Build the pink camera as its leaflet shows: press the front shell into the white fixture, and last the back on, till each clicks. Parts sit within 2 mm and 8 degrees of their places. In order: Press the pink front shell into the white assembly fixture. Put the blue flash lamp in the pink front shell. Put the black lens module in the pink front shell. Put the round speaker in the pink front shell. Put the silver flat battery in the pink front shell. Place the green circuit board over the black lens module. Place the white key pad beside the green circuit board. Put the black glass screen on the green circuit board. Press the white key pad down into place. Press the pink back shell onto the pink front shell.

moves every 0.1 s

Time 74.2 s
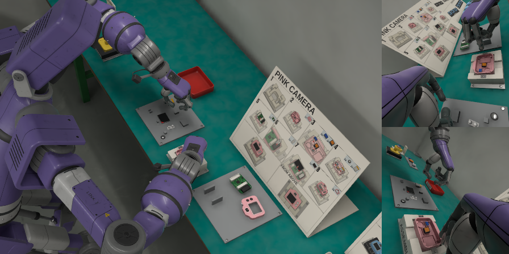C549 R500839509507595532522467592000t521544580i517548625m506544575r490540566e459788406 L488834554500600500407500536005t517468606i518438608m507457574r490460566e413781617

R498503517506487499500
R498504517506487499500
R498506516506488499500
R499510511505492500500e508509509
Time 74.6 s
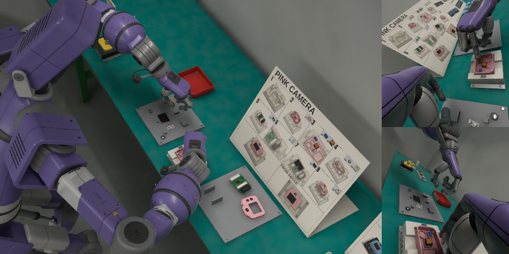C549 R499840516503592540507460591000t521544580i517548625m506544575r490540566e463793411 L488834554500600500407500536005t517468606i518438608m507457574r490460566e413781617

R499513505503495500500
R500510502502497500500
R500506500
R500504500
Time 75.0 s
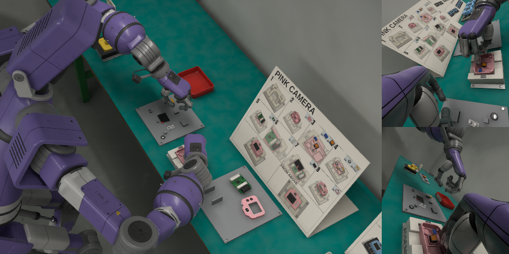C549 R499844517500590543502457590000t521544580i517548625m506544575r490540566e464795413 L488834554500600500407500536005t517468606i518438608m507457574r490460566e413782617

R500503500
R499503499
R498501498
R498500498
